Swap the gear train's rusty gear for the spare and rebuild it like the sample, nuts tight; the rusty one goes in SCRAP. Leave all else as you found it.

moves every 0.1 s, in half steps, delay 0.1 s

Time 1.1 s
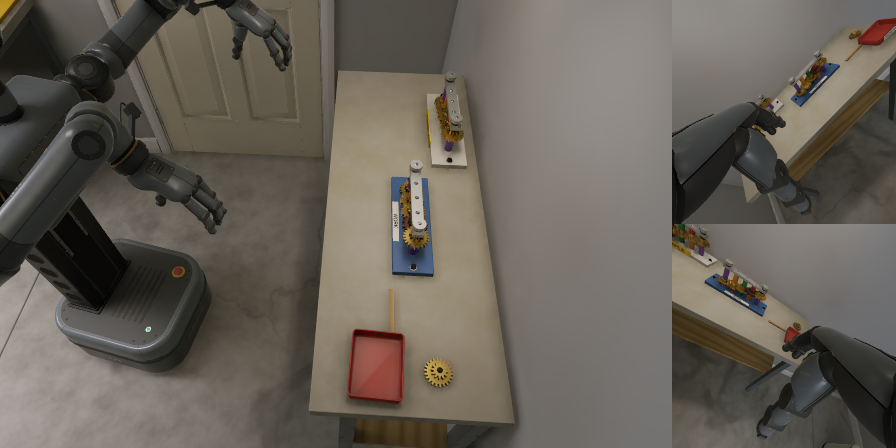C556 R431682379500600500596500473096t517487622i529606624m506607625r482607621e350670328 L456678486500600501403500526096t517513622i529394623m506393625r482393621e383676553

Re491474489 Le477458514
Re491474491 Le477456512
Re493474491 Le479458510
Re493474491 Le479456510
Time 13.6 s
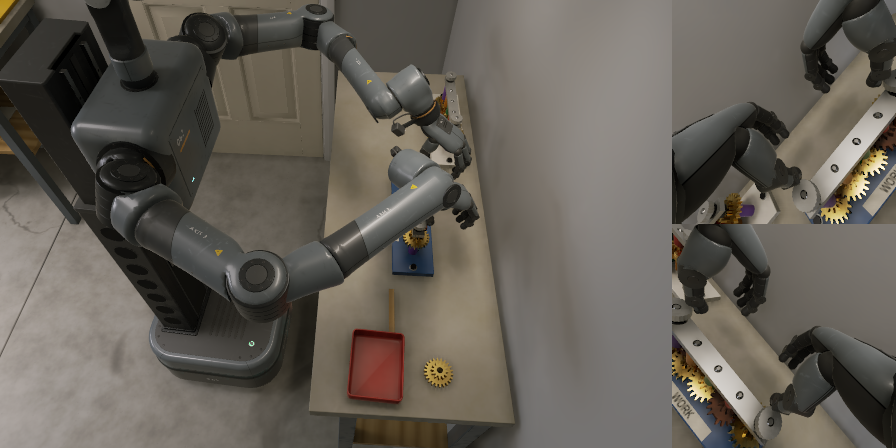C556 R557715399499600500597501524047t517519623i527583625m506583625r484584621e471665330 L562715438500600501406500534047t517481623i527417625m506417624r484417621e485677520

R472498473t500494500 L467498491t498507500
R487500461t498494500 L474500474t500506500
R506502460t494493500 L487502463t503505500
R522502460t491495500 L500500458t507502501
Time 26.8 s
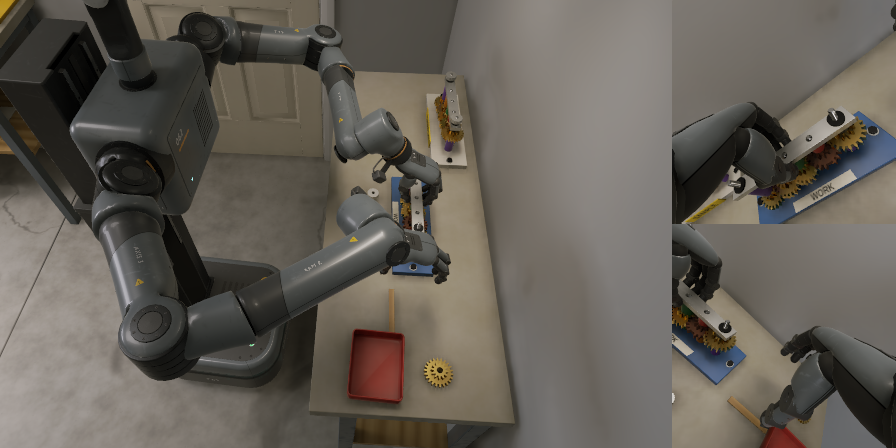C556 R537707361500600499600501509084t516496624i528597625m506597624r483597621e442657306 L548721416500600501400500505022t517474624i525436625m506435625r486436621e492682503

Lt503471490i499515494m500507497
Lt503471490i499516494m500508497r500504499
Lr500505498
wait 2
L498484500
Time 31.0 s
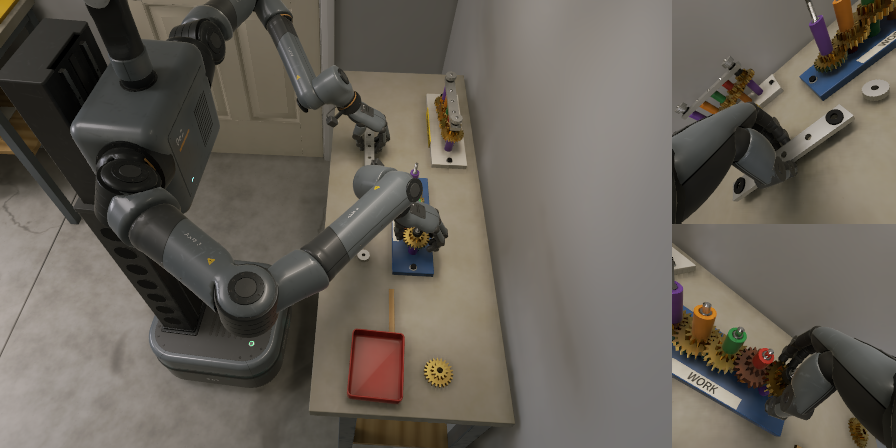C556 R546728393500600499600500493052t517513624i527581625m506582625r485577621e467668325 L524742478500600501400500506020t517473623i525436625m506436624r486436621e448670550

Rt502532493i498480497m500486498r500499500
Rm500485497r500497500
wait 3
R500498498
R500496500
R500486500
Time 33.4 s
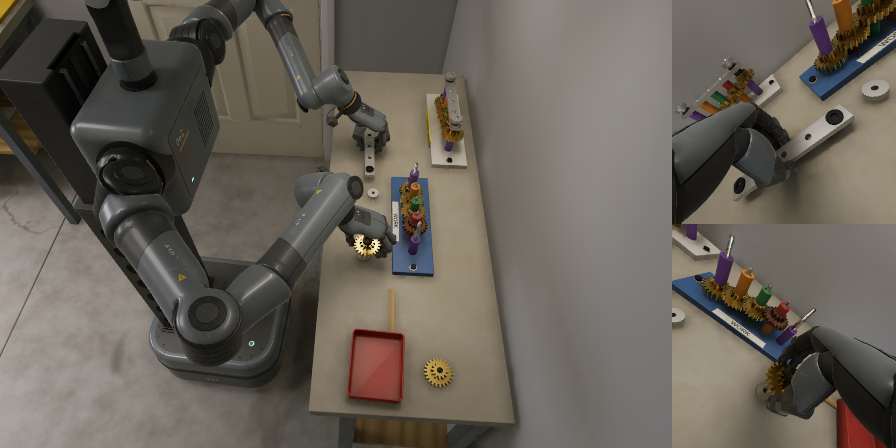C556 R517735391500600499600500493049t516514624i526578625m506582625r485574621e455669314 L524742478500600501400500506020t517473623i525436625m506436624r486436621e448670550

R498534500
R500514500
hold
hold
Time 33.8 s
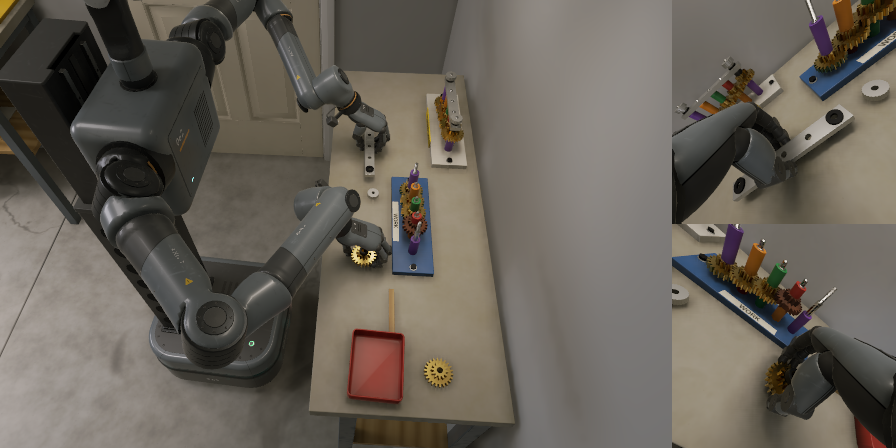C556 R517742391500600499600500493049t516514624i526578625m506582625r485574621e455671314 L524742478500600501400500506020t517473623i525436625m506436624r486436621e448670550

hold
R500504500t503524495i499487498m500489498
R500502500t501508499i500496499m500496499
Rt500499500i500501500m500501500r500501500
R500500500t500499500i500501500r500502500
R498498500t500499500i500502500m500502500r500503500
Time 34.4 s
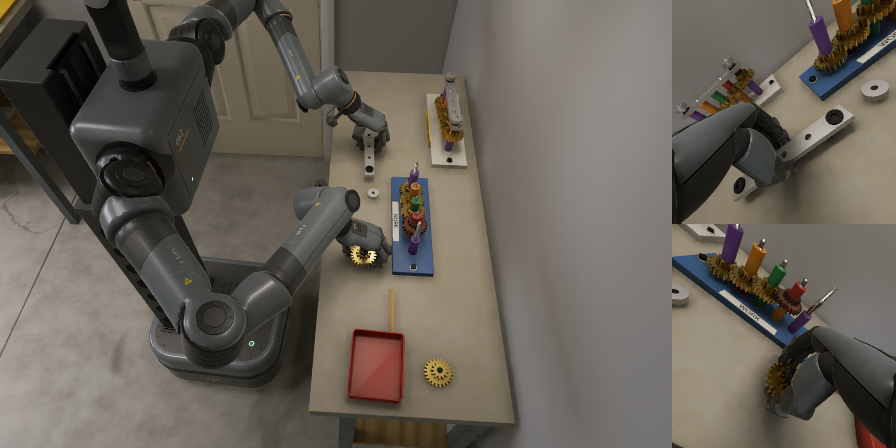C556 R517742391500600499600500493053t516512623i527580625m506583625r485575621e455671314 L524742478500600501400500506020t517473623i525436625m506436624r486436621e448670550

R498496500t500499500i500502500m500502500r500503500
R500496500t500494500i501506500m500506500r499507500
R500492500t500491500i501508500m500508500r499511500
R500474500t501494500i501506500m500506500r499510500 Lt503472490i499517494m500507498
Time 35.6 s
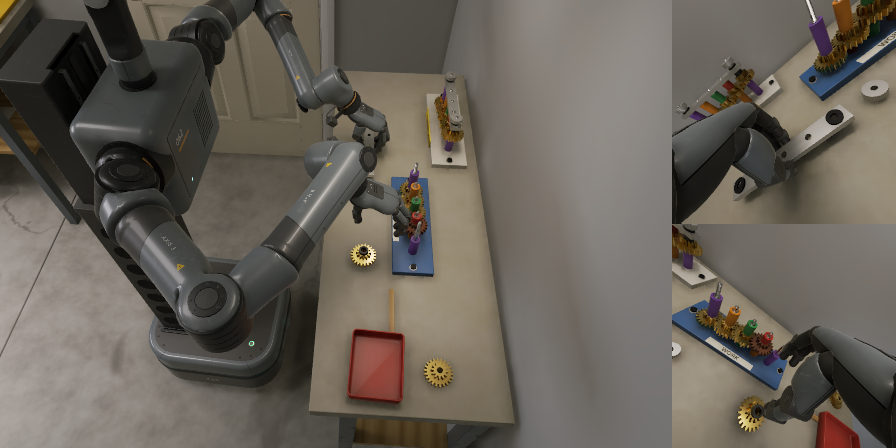C556 R527709395500600499600500493066t517505624i527588625m506588625r484588621e460658318 L524742478500600501400500506020t517473623i525436625m506436625r486436621e448670550

R585484540
R583514537500500498500
R573534533
R544546520
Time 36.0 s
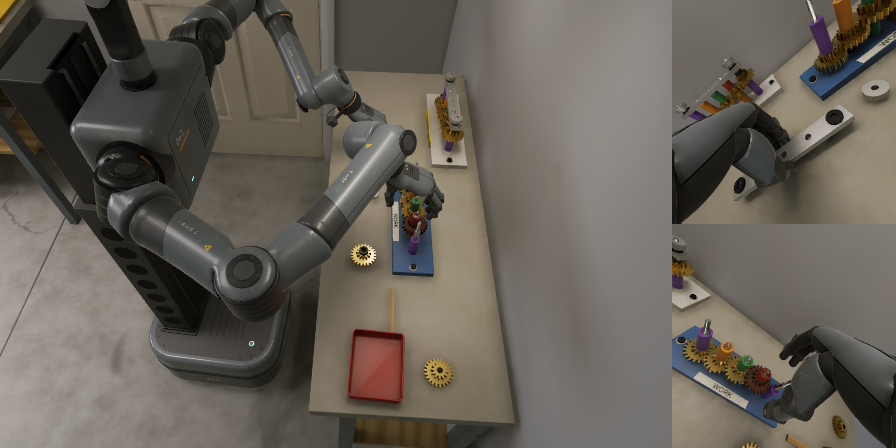C556 R545710403499600499600501493066t517505624i527588625m506588625r484588621e471661330 L524742478500600501400500506020t517473623i525436625m506436625r486436621e448670550

R516548505
R502532498
hold
hold
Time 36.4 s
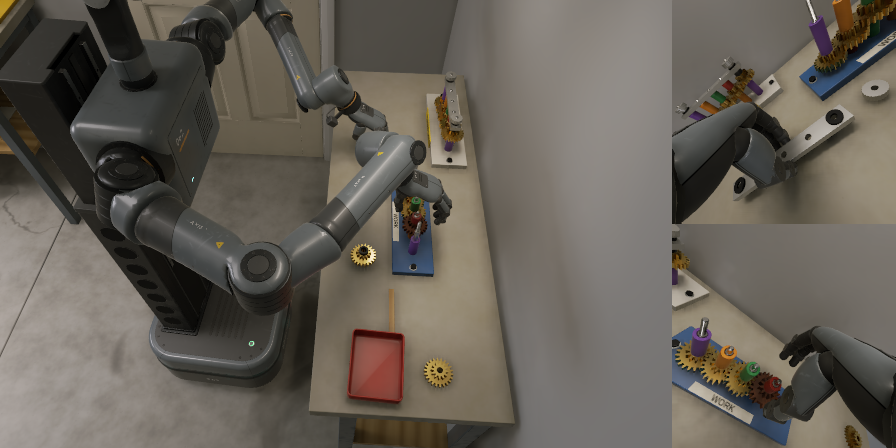C556 R547717404500600499600500493066t517505624i527588625m506588625r484588621e472664332 L524742478500600501400500506020t517473623i525436625m506436625r486436621e448670550

hold
R500514500t500503500i500497500m500497500r500497500
R498526500t500505500i500495500m500495500r500495500
R498530498t500505500i500495500m500495500r500495500
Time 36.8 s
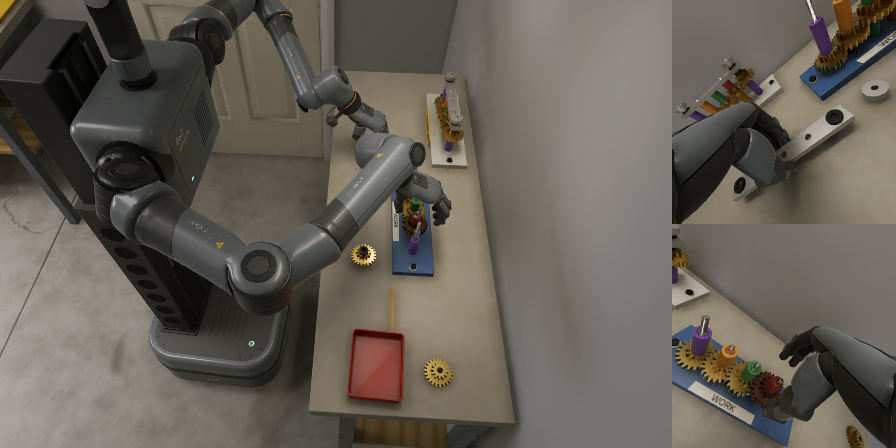C556 R547720404500600499600500493062t517507624i527585625m506586625r484586621e472665332 L524742478500600501400500506020t517473623i525436625m506436625r486436621e448670550

R500526500t500505500i500495500m500495500r500495500
R500516500500498500500t500504500i500495500m500495500r500495500
Rt500504500i500495500m500495500r500495500
Rt500504500i500495500m500495500r500495500
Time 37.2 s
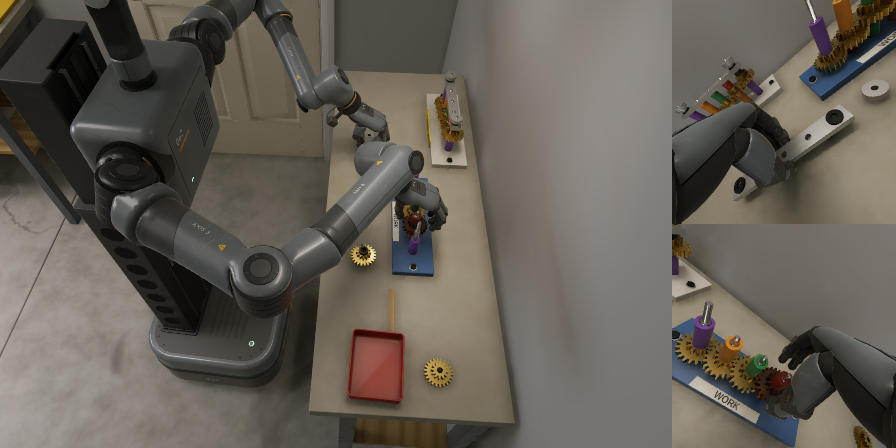C556 R547724404500600499600500494050t517512624i526579625m506580625r484579621e472666332 L524742478500600501400500506020t517473623i525436625m506436625r486436621e448670550

Rt500504500i500495500m500495500r500495500
Rt500504500i500495500m500495500r500495500
Rt500504500i500495500m500495500r500495500
Rt500504500i500495500m500495500r500495500
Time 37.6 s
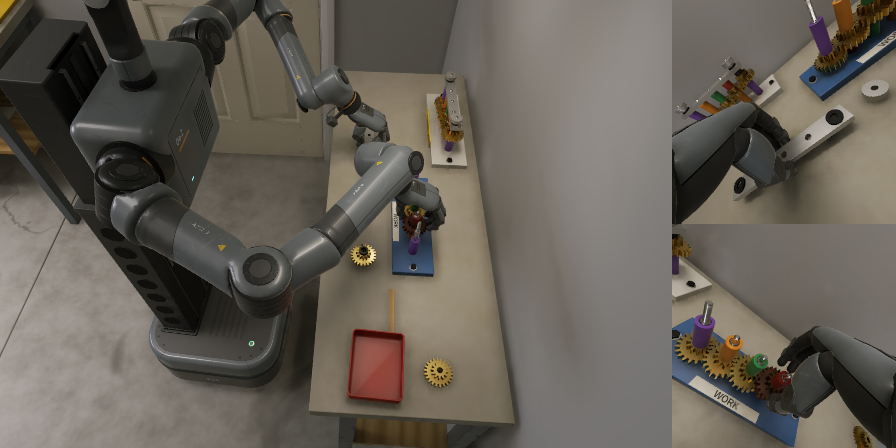C556 R547723404500600499600500494040t517517624i526573625m506574625r485574621e472666332 L524742478500600501400500506020t517473623i525436625m506436625r486436621e448670550

Rt500504500i500495500m500495500r500495500
Rt500504500i500495500m500495500r500495500
Rt500504500i500495500m500495500r500495500
Rt500504500i500495500m500495500r500495500
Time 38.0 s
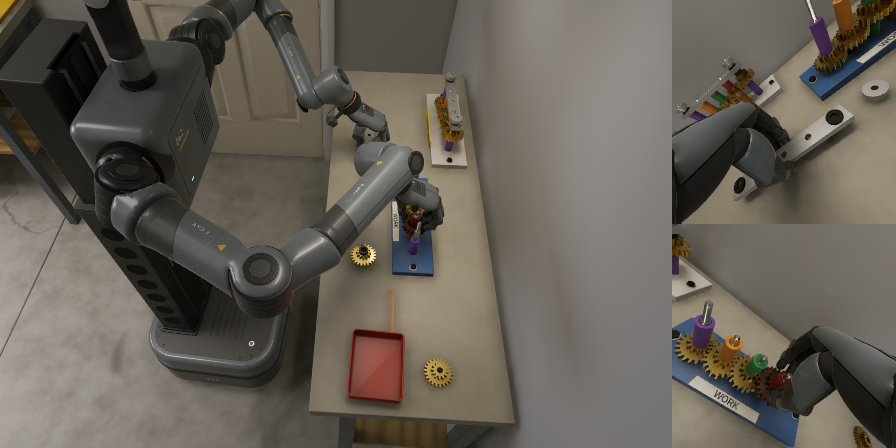C556 R547723404500600499600500494029t517521624i525567625m506568625r486568621e472666332 L524742478500600501400500506020t517473623i525436625m506436625r486436621e448670550

Rt500505500i500495500m500495500r500495500
Rt500505500i500495500m500495500r500495500
Rt500505500i500495500m500495500r500495500
Rt500505500i500495500m500494500r500495500
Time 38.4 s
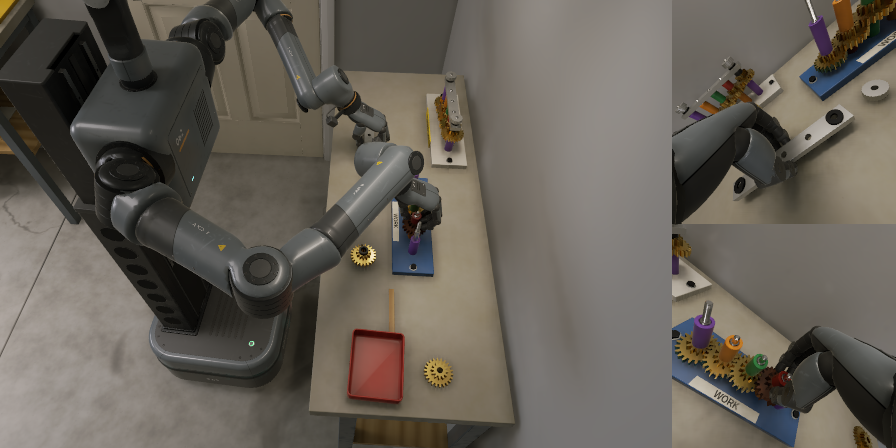C556 R547723404500600499600500494020t517526624i525562625m506563625r486562621e472666332 L524742478500600501400500506020t517473623i525436625m506436625r486436621e448670550

Rt500505500i500499500m500500499r500496500
Rt500501499i500498499m500498499r500497500
Rt500506498i500495498m500497498r500495500
R498496500t501511496i499492497m500494498
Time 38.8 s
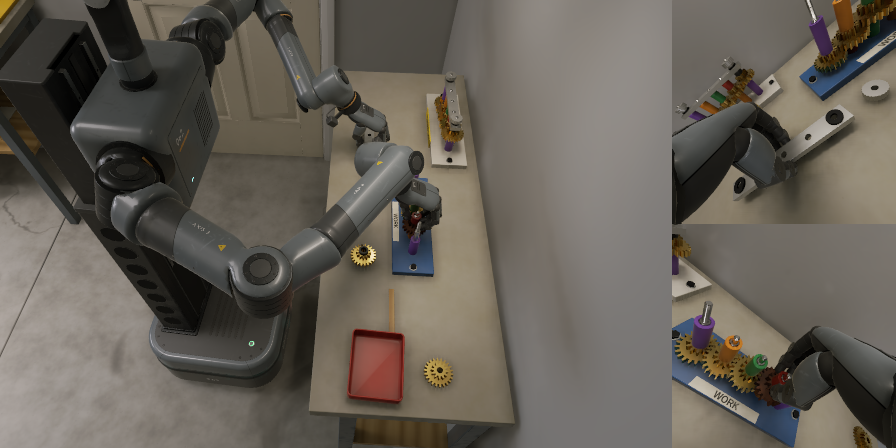C556 R547723404500600499600500494016t517529623i525561625m506561625r487557621e472666332 L524742478500600501400500506020t517473623i525436625m506436625r486436621e448670550

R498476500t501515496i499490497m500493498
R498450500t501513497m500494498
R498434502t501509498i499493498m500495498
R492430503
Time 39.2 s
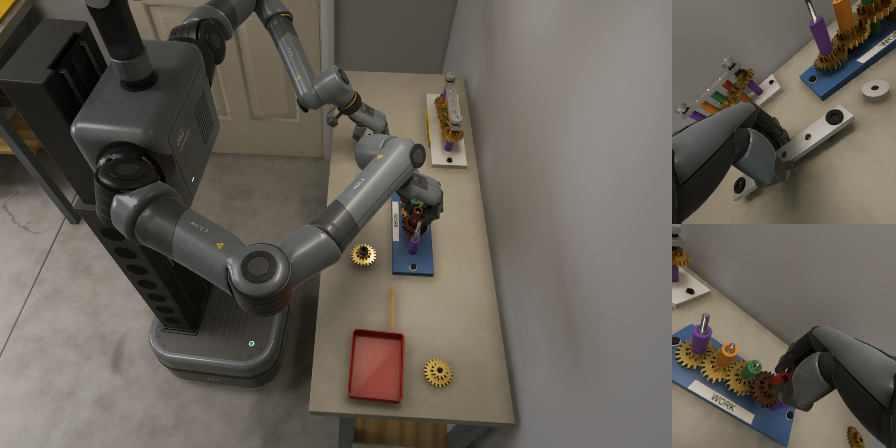C556 R547715404500600499600500494014t517530623i525560625m506561625r487554621e472663332 L524742478500600501400500506020t517473623i525436625m506436625r486436621e448670550

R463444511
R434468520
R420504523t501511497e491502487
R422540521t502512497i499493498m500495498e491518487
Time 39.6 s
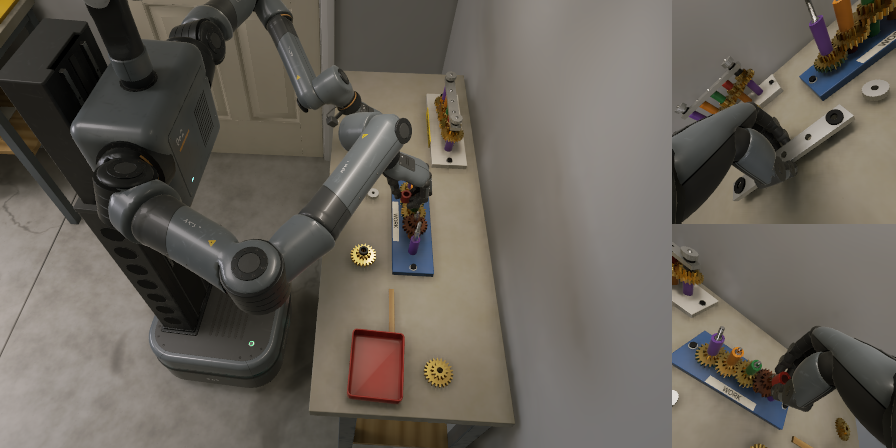C556 R535708408500600499600500494014t517530623i525560625m506561625r487554621e470659329 L524742478500600500400500506020t517473623i525436625m506436625r486436621e448670550

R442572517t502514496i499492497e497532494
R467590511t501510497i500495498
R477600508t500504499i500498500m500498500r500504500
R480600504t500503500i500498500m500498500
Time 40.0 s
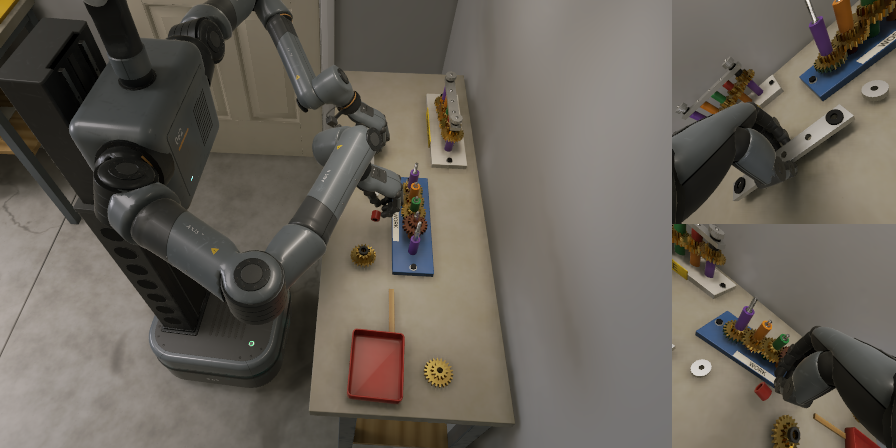C556 R526726411500600499600500494000t518540620i524554623m506556623r487554621e470667329 L524742478500600500400500506020t517473623i525436625m506436625r486436621e448670550

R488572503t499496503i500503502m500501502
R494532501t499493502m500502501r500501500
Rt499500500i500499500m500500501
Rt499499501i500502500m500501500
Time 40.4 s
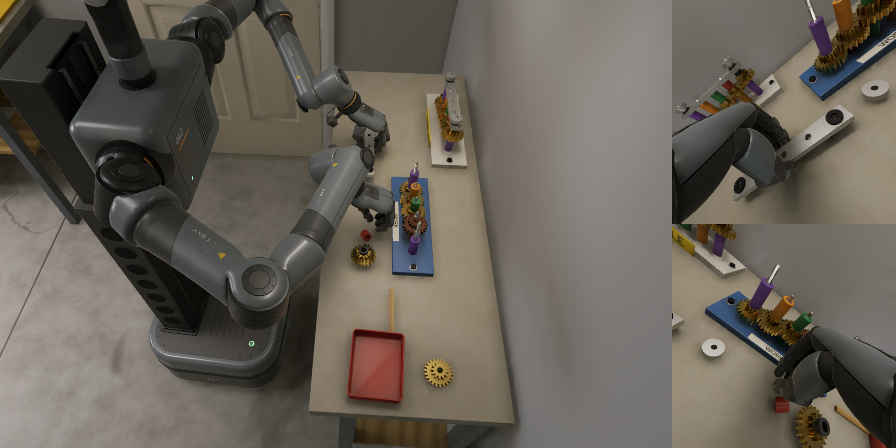C556 R524736411500600499600500494003t517536623i524556624m506557624r486557621e470671330 L524742478500600501400500506020t517473623i525436625m506436625r486436621e448670550

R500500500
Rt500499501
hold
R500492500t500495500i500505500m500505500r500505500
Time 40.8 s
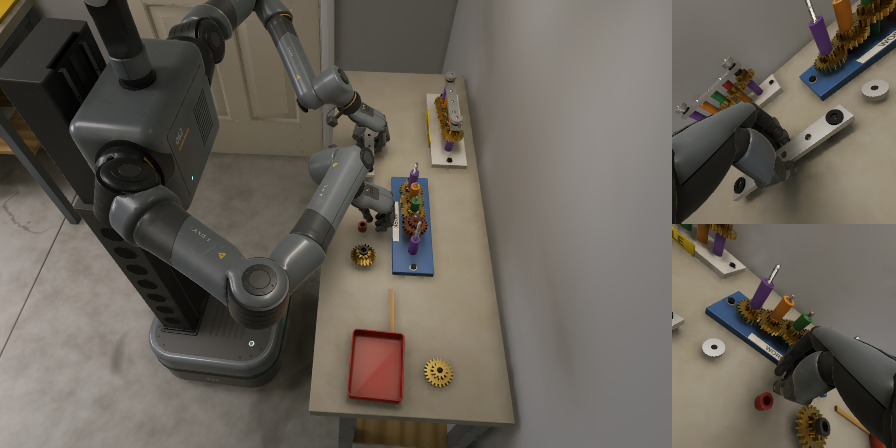C556 R524736411500600499600500494004t517536623i524557624m506557624r486557621e470671330 L524742478500600501400500506020t517473623i525436625m506436625r486436621e448670550

R500474500t500490500i501510500m500510500r499510500
R500450500t500485500i501515500m500515500r499511500
R500426500t500482500i502517500m500517500r499513500
R506412499t500481500i502518500m500518500r499514500
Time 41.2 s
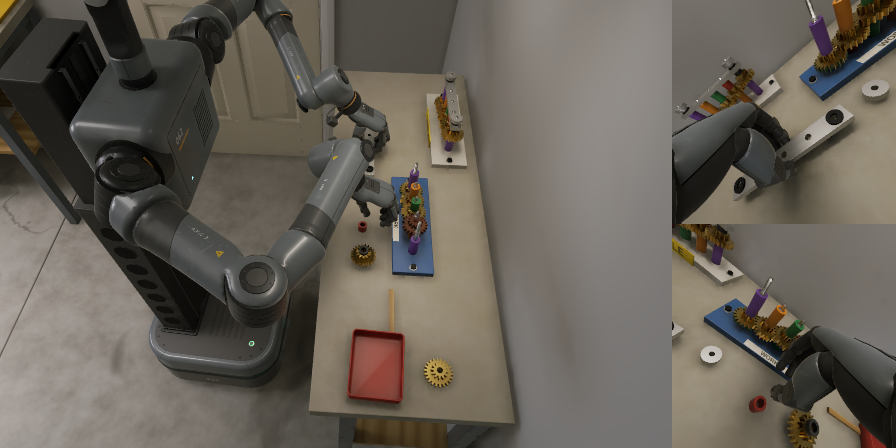C556 R524726411500600499600500494032t517523623i526572624m506571624r485569621e470666329 L524742478500600501400500506020t517473623i525436625m506436625r486436621e448670550

R514408495t500481500i502518500m500518500r499517501
R529418489t500481500i502518500m500518500r498519501
R556442483t500485500i501514500m500514500r498518500
R579470475t500491500m500509500
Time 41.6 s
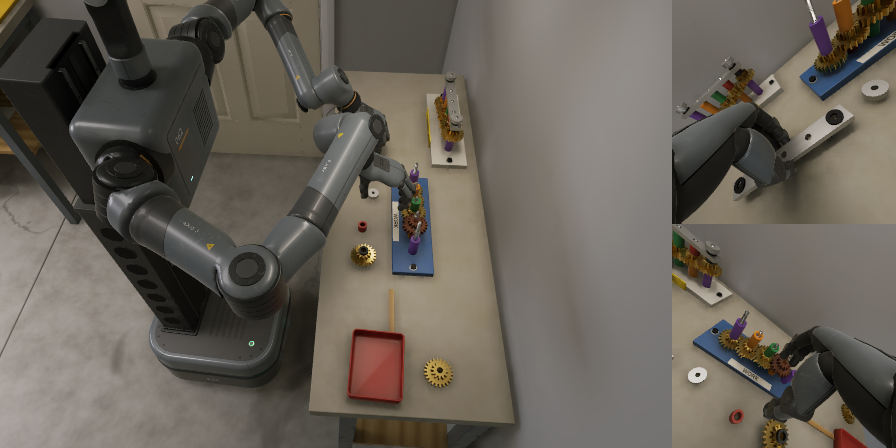C556 R531709409500600499600500494077t517500624i528594624m506593625r483591622e470659329 L524742478500600501400500506020t517473623i525436625m506436625r486436621e448670550

R585502471
R575528474
R546560484
R519578494
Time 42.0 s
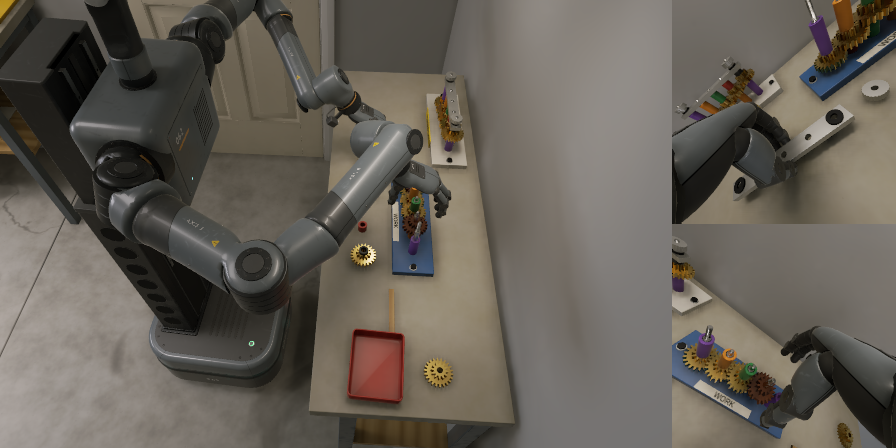C556 R546714404499600499600501494084t516496624i528597624m506597625r483597621e472662331 L524742478500600501400500506020t517473623i525436625m506436625r486436621e448670550

R504570498500502498500
R498550498
R498524500
hold
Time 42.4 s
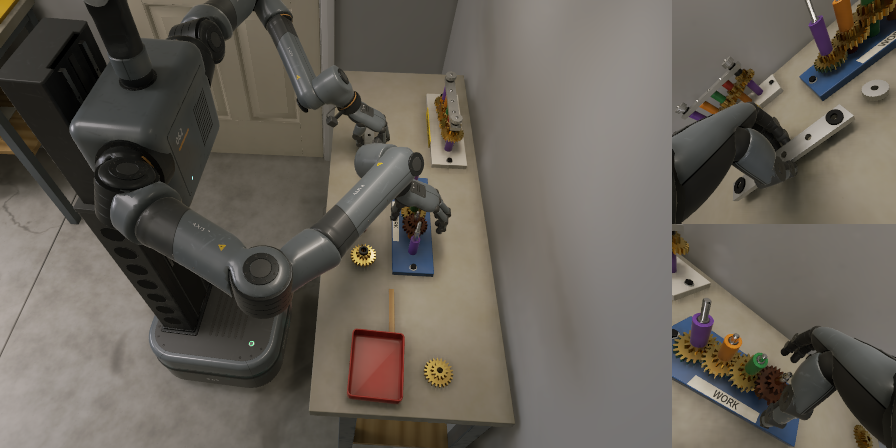C556 R547725403500600499600500493084t516496624i528597624m506597625r483597621e472667332 L524742478500600501400500506020t517473623i525436625m506436625r486436621e448670550

hold
R498512500t500501500i500497500m500499500
R500524500t500506500i499492500m500493500r501494500
R500528500502498500500t500512500i499487500m500488500r501489500
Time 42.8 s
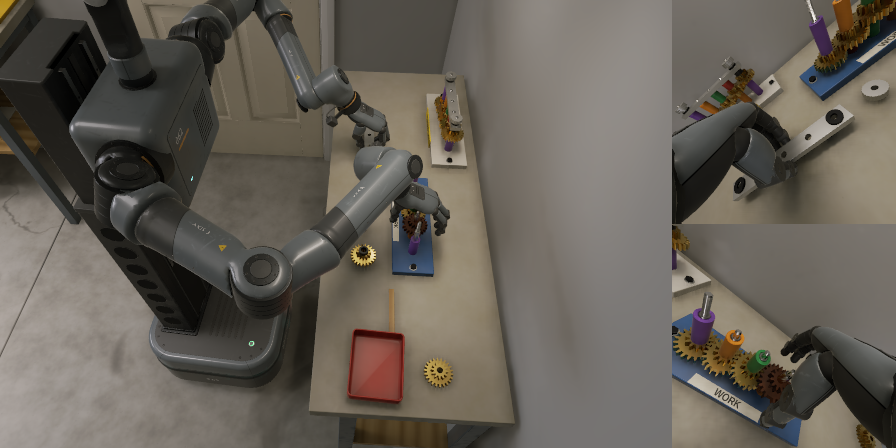C556 R547728403500600499600500493080t517498624i528594624m506595625r483596621e472668332 L524742478500600501400500506020t517473623i525436625m506436625r486436621e448670550

R500524500t500511500i499487500m500488500r501489500
R498514500500500500500t500511500i499487500m500488500r501489500
Rt500510500i499488500m500488500r501489500
Rt500510500i500500501m500488500r501488500
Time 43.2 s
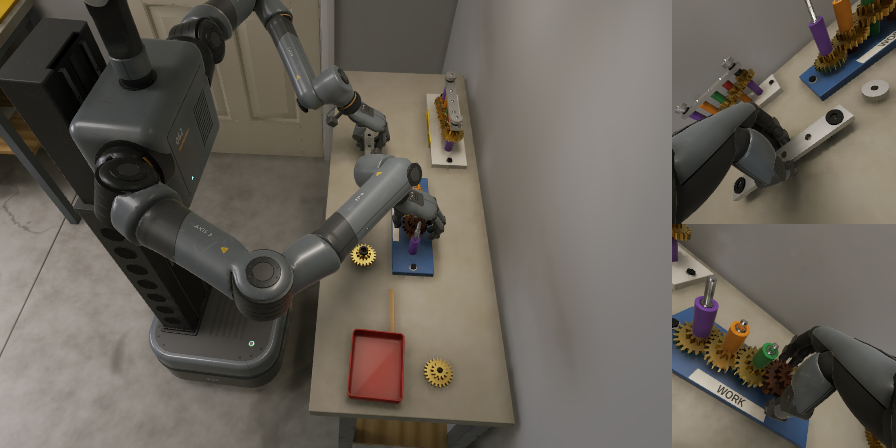C556 R547731403500600500600500494053t517512624i527581625m506581625r484581621e472669332 L524742478500600501400500506020t517473623i525436625m506436625r486436621e448670550

Rt500509500i500502500m500501500r501489500
Rt501505499i500495499m500498499r500497500
Rt502522495i499483497m500492497 Lt503473490m500508497r500505498
Rt503536489i498473494m500484496
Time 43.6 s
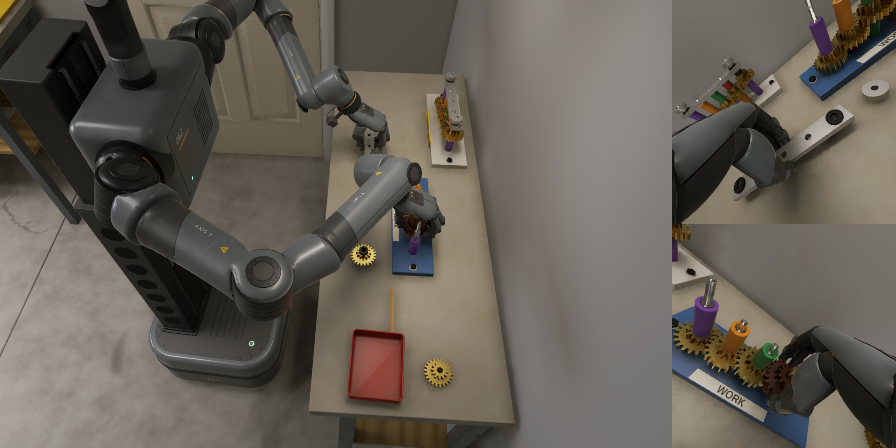C556 R547731403500600500600500494048t517516623i527581625m506581625r485573621e472669332 L524742478500600501400500506020t517473623i525436625m506436625r486436621e448670550

Rt504540486i498471493m500483495
R498498500t505542485i497470492m500481495r500499500 Lr500504499
Rt505542485i498471493m500479495r500496500
hold
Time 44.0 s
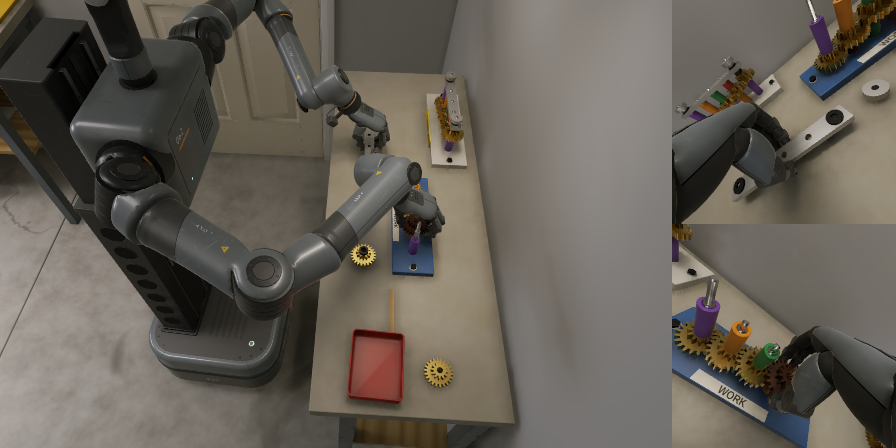C556 R547731404500600500600500494045t516518623i526578624m506581624r485574621e472669332 L524742478500600500400500506020t517473623i525436625m506436625r486436621e448670550

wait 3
R500498498
R500494500
R500484500
R500472500
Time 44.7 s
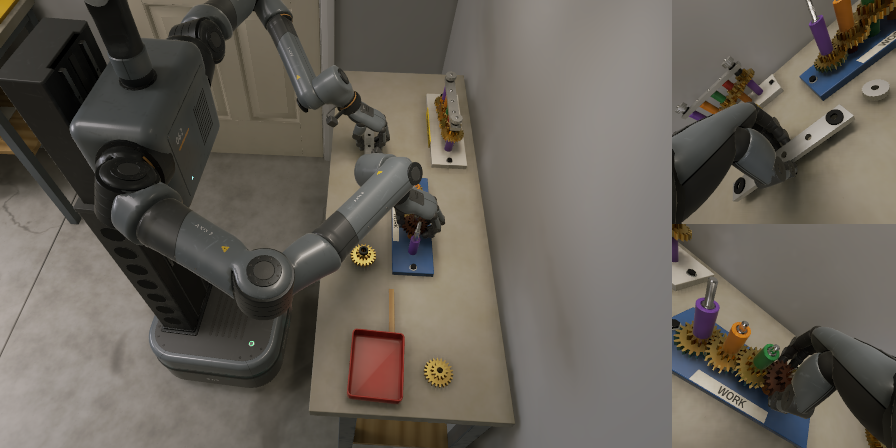C556 R547731404499600500600501494045t516517623i526577625m506580625r485570621e472669333 L524742478500600501400500506020t517473623i525436625m506436625r486436621e448670550

R500454500e498490496
R498442500t506544484
R498432500
R498430500
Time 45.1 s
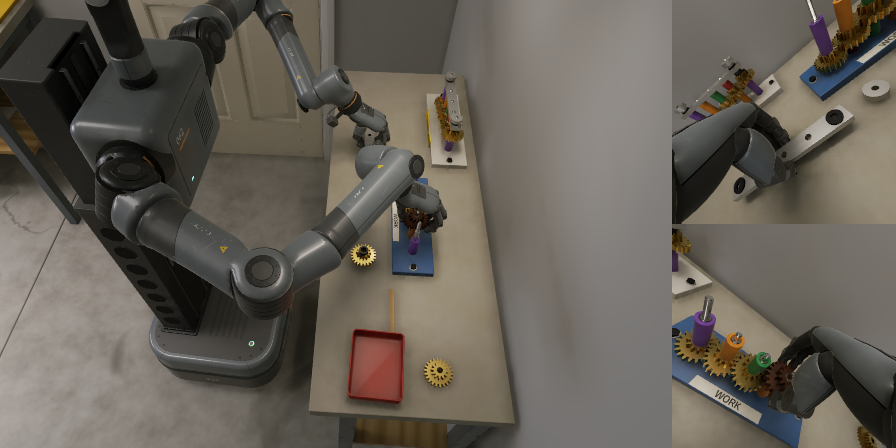C556 R547723404500600500600500494045t516517624i526577625m506580625r485570621e472666332 L525742478500600501400500506020t517473623i525436625m506436625r486436621e448670550

R498432498
R495440492500502500500
R487456463500508500500
R480470430500516500500
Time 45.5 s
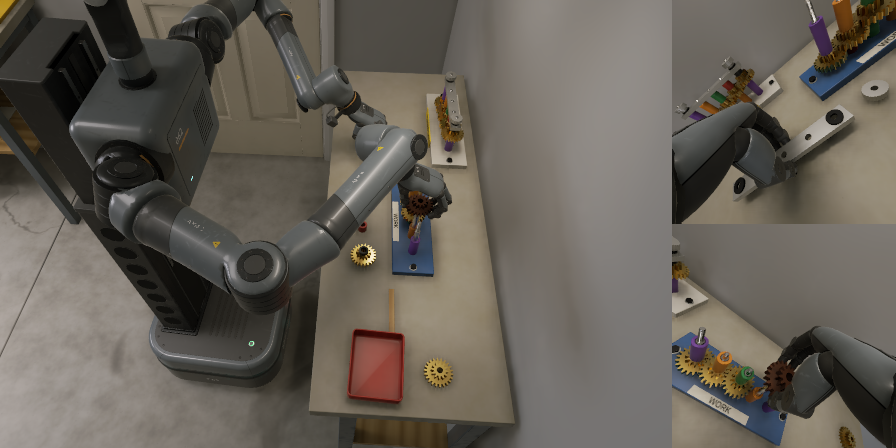C556 R547709402500600500600500492045t516517624i526577625m506580625r485570621e470660329 L524742478500600500400500506020t517473623i525436625m506436625r486436621e448670550

R472486409500520502500
R468498403500522502500
R468510403500522500500
R468518405500522500500
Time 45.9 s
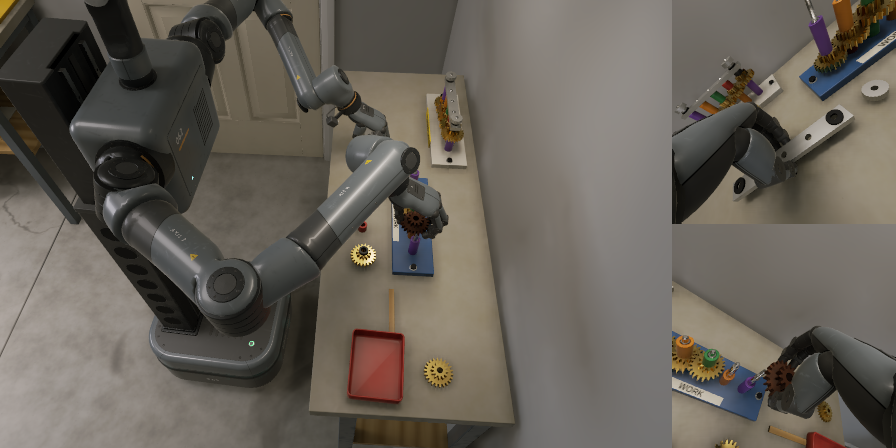C556 R540707383500600500597500477045t516517624i526577625m506580625r485570621e459658317 L524742477500600500400500506020t517473623i525436625m506436625r486436621e448670550

R472528409500522500500
R473534413500520502500
R473536415500520502500
R473536417500520500500
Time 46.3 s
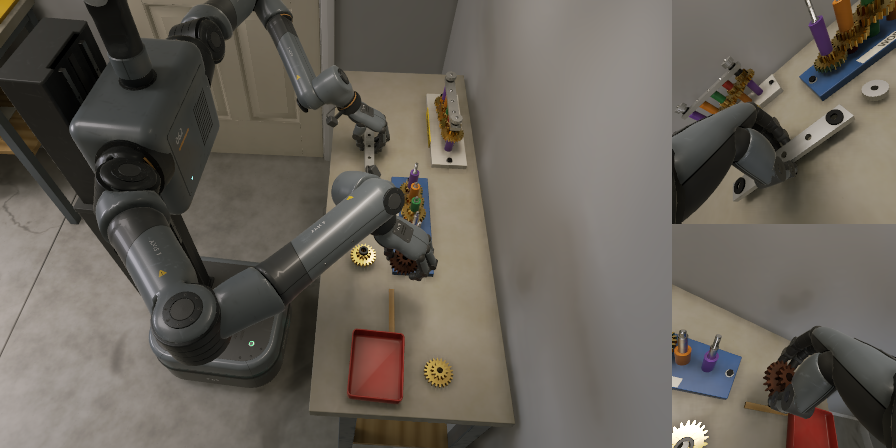C556 R534713363500600500592500462045t516517624i526577625m506580625r485570621e447657309 L524742478500600500400500506020t517473623i525436625m506436625r486436621e448670550

R473538417498518500500
R473538417500518500500
R473538417500520500500
R475536418500520500500
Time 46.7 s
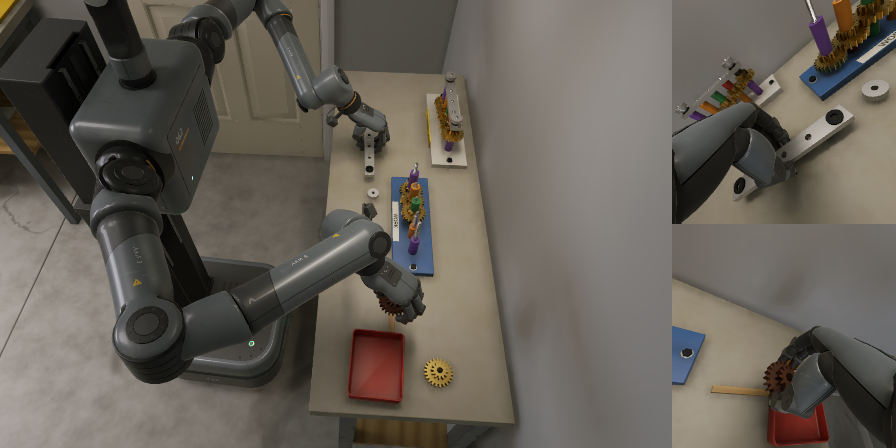C556 R528722345500600500586500449045t516517624i526577625m506580625r485570621e436657304 L524742478500600500400500506020t517473623i525436625m506436625r486436621e448670550

R475536418500518500500
R475536419500518500500
R478530434500516500500t507544484
R482522450498512500500
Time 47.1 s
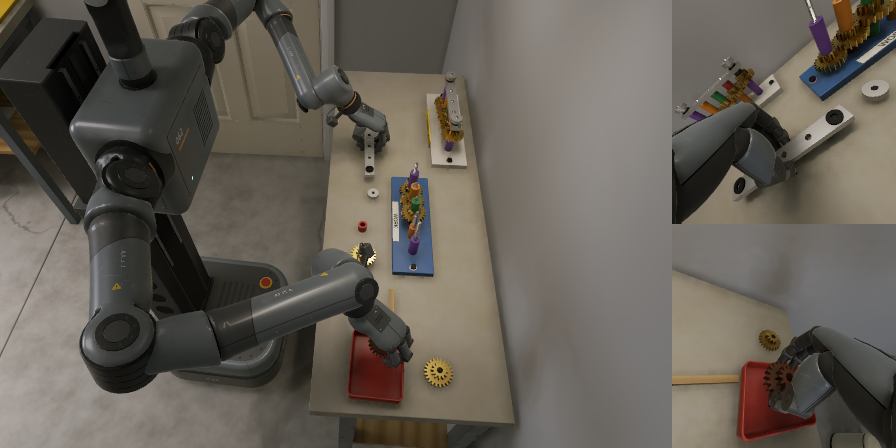C556 R523730327500600500578500437045t516517624i526577625m506580625r485570621e428656301 L524742478500600501400500506020t517473623i525436625m506436625r486436621e448670550

R490510473
hold
R500498500
hold
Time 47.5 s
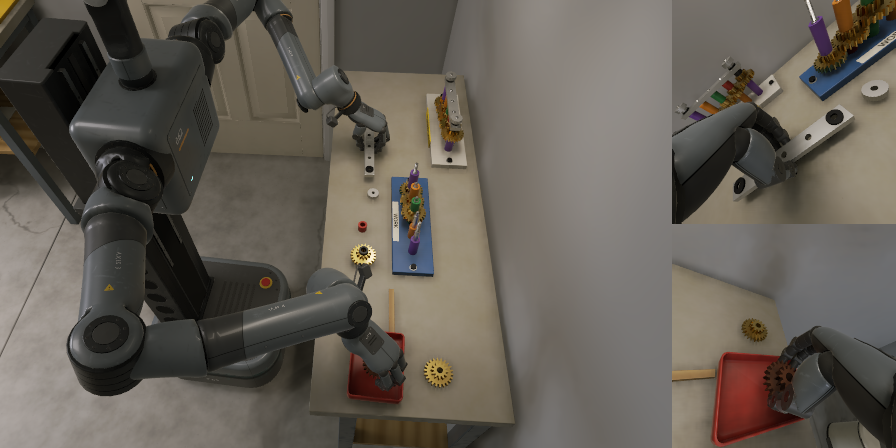C556 R521733322500600499576499435045t516517624i526577625m506580625r485570621e426655301 L524742478500600501400500506020t517473623i525436625m506436625r486436621e448670550

R498500502
R489508509500504502500
R480518516
R485526515500502500500
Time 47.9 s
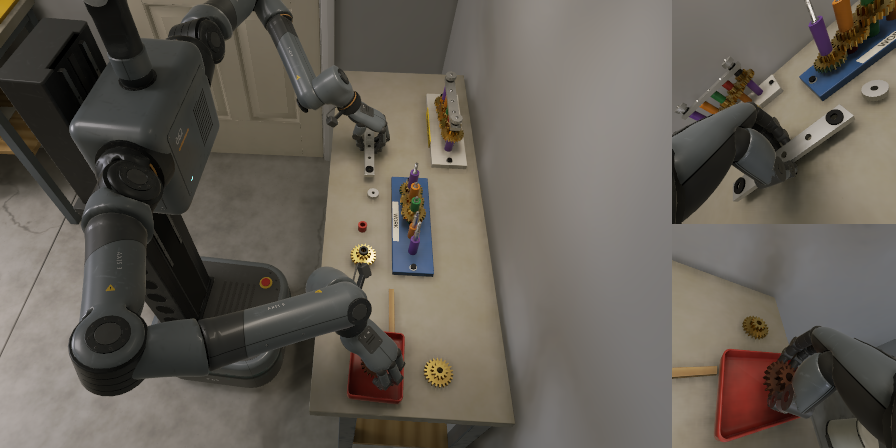C556 R519735324499600499575500433045t516517624i526577625m506580625r485570621e427656301 L524742478500600501400500506020t517473623i525436625m506436625r486436621e448670550

R493532505500502500500
R498534502
R500532498
R498518500
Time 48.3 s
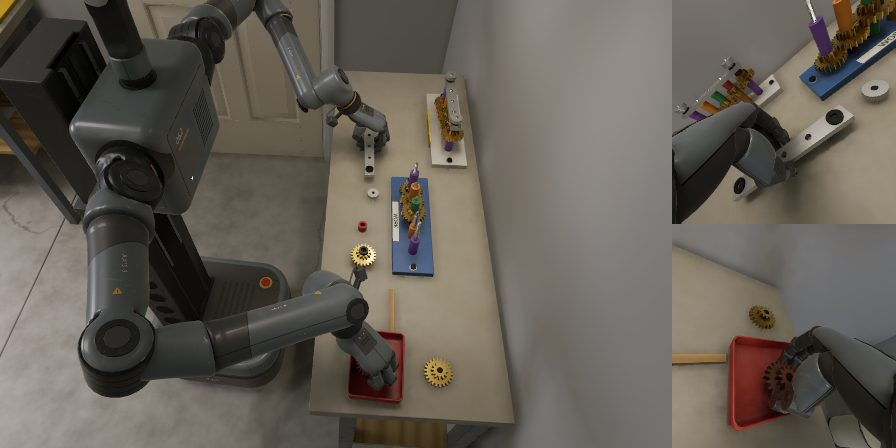C556 R518742325499600499574500433045t516517624i526577625m506580625r485570621e428659301 L524742478500600501400500506020t517473623i525436625m506436625r486436621e448670550

hold
hold
R500498500
R500504500t505534490i498479496m500485497
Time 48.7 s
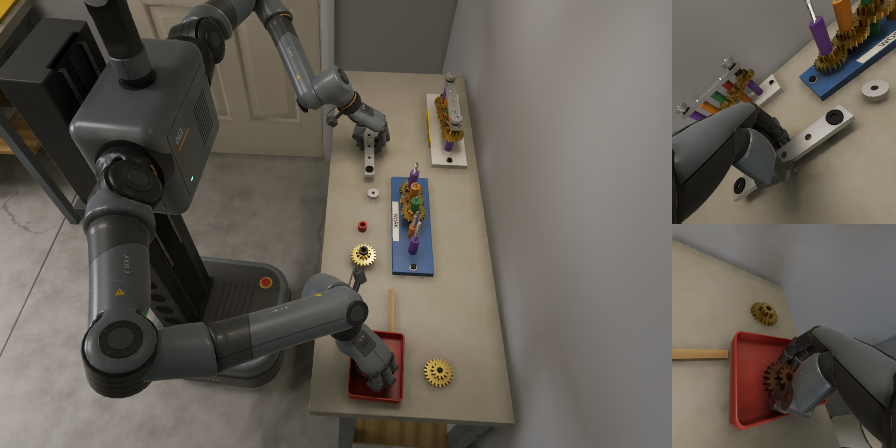C556 R518743325499600499574500433045t516517624i526577625m506580625r485570621e428659301 L524742478500600501400500506020t517473623i525436625m506436625r486436621e448670550

Rt502512498i499493499m500495499
R498500500t500499500i500501500m500501500r500501500
R500498500t499499500i500501500m500501500r500502500
R500498500t499499500i500502500m500502500r500503500
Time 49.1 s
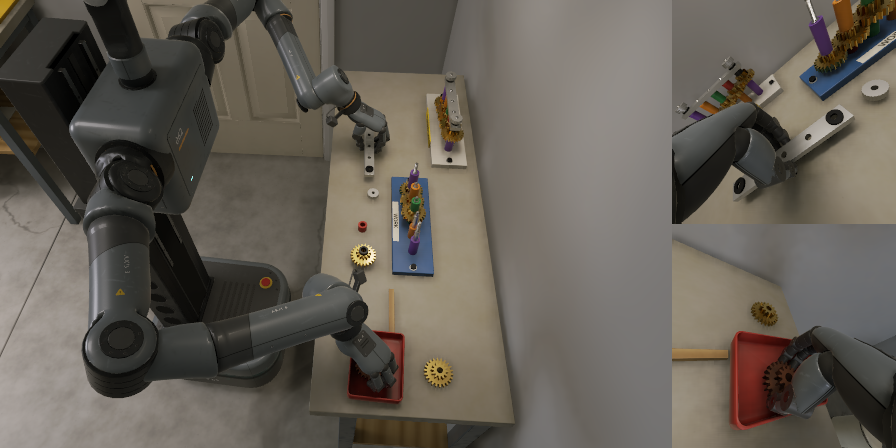C556 R518743325499600499574500433049t517514624i526579625m506580625r485571621e428660301 L524742478500600501400500506020t517473623i525436625m506436625r486436621e448670550

R500496500t500499500i500502500m500503500r500503500
Rt500495500i501505500m500506500r499507500
R500496500t501490499i501508500m500509500r499513500
R500494500t500493500i501506500m500505500
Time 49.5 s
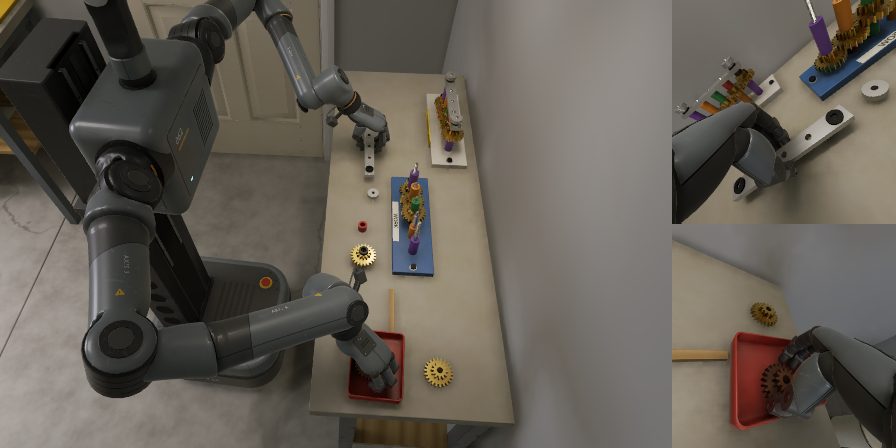C556 R518743325499600499574500433059t517510624i527584625m506586625r485579621e428659301 L524742478500600501400500506020t517473623i525436625m506436625r486436621e448670550

R500478500t500496500i500502500m500501500
R498460500t500499500i500499500m500497500
R498452500t500501500
R500456500t500502500
